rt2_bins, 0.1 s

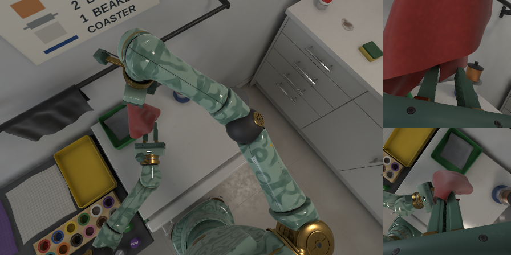R 606 -88 1280, 22 26 -94, 76 -65 0, 2. L 604 -88 1037, 83 -55 8, -55 -84 0, 25. Base. Camera 307 -72 1795, 25 -18 -95, -58 -82 0

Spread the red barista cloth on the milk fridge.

0 128 128 128 128 128 128 254 128 128 128 128 128 128 204 128 128 128
